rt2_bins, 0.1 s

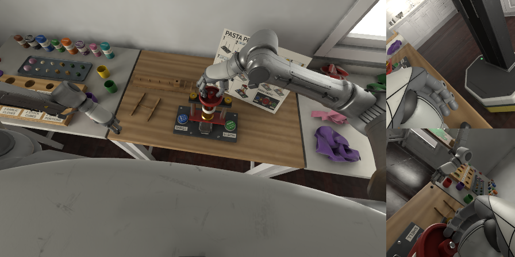R 495 -4 1071, 1 2 -100, 0 100 2, 35, tips 14 26 134, 26 76 135, 6 77 135, -11 43 71. L 371 450 861, 0 0 -100, 26 97 0, 29, tips 15 -28 134, 25 -73 135, 7 -73 135, -11 -44 71. Base. Head 9 66. Camera 114 11 1581, 40 6 -91, 15 -99 0

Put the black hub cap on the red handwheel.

0 128 128 133 128 128 128 171 128 128 128 128 128 128 128 128 128 128 128 128 128 128 123 128 128 128 183 128 128 128 128 128 128 128 128 128 128 128 128 128 128 128 128 128
